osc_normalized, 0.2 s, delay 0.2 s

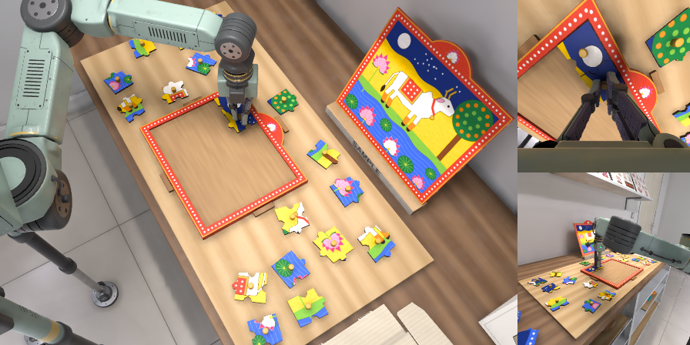R 687 71 871, 0 0 -100, 85 -53 -1, 9. Base. Camera 406 -505 1764, 24 41 -88, 87 -50 0

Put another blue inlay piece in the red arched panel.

[0.000, 0.000, 0.000, 0.000, 0.000, 0.000, 1.00, 0.000, 0.000, 0.000]
